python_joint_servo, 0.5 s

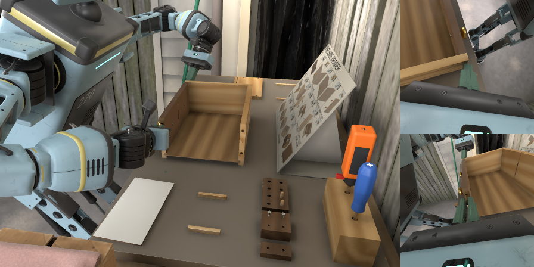R joints 110 77 -100 133 -22 30 -92, 356 -129 137, 1 97 -25, 100 -1 0, 6. L joints 132 75 -101 124 128 -76 105, 356 246 136, -28 -54 -80, -88 47 0, 0. Torso joints 345. Base. Camera 618 -916 551, -16 87 -46, 98 18 0
right.servo_j([1.912, 1.339, -1.747, 2.325, -0.392, 0.523, -1.612])
right.gripper.move(0.006)
left.servo_j([2.310, 1.310, -1.770, 2.156, 2.228, -1.326, 1.831])
left.gripper.move(0.000)
torso.move(0.345)
base.move(0.000, 0.000, 0.000)

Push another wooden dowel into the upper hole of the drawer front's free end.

right.servo_j([1.914, 1.312, -1.748, 2.331, -0.407, 0.491, -1.590])
right.gripper.move(0.000)
left.servo_j([2.309, 1.310, -1.770, 2.156, 2.229, -1.325, 1.829])
